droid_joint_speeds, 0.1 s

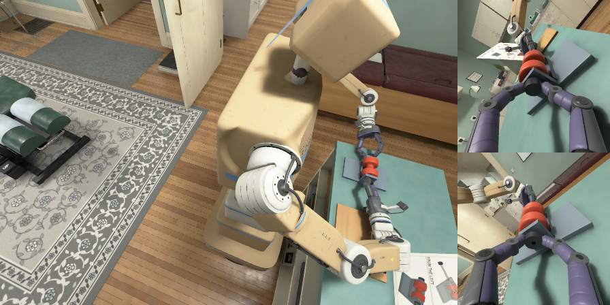R joints 53 8 -68 46 -49 42 151, 406 73 911, -13 98 -17, 74 -2 -67, 20, tips 0 -19 145, 0 18 145. L joints 36 49 -54 67 -47 56 53, 406 215 911, 17 -98 -12, -59 0 -81, 21, tips 0 18 145, 0 -19 146. Torso joints 532. Base. Camera 21 -482 1656, -19 53 -82, 93 37 2

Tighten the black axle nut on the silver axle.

[0.00, -0.02, -0.01, -0.06, -0.04, 0.07, 0.05, 0.91, 0.000, -0.100, 0.030, 0.000, 0.141, 0.041, 0.01, 0.03, -0.01, 0.05, 0.03, -0.07, -0.05, 0.91, 0.000, 0.100, 0.030, 0.000, -0.150, 0.050, 0.000, 0.000, 0.000, 0.00]
